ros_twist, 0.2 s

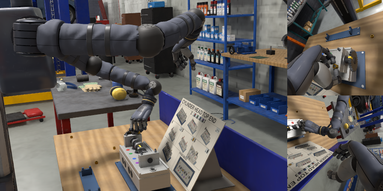R 640 -51 1234, 37 12 -92, -38 92 -4, 44, tips 15 17 124, 21 76 126, 4 76 125, -12 77 122, -27 78 110. L 473 109 926, 0 0 -100, 84 54 0, 8, tips 18 -30 107, 18 -62 109, 6 -44 66, -10 -40 58, -21 -40 53. Base. Camera 54 -1274 1452, 30 92 -23, 95 -32 -5

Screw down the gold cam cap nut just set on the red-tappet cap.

right_twist: {linear: {x: 0.000, y: 0.000, z: 0.000}, angular: {x: 0.00, y: 0.00, z: 0.00}}
right_gripper: {position: 0.044}
right_thumb: {thumb_x: 0.000, thumb_y: 0.000, thumb_z: 0.000}
right_index: {index_x: 0.000, index_y: 0.000, index_z: 0.000}
right_middle: {middle_x: 0.000, middle_y: 0.000, middle_z: 0.000}
right_ring: {ring_x: 0.000, ring_y: 0.000, ring_z: 0.000}
right_little: {little_x: 0.000, little_y: 0.000, little_z: 0.000}
left_twist: {linear: {x: 0.000, y: 0.002, z: -0.001}, angular: {x: 0.00, y: 0.00, z: 0.00}}
left_gripper: {position: 0.008}
left_thumb: {thumb_x: 0.000, thumb_y: 0.000, thumb_z: 0.000}
left_index: {index_x: 0.000, index_y: 0.000, index_z: 0.000}
left_middle: {middle_x: 0.000, middle_y: 0.000, middle_z: 0.015}
left_ring: {ring_x: 0.000, ring_y: 0.008, ring_z: 0.009}
left_little: {little_x: -0.003, little_y: -0.004, little_z: 0.015}
cmd_vel: {linear: {x: 0.000, y: 0.000}, angular: {z: 0.00}}
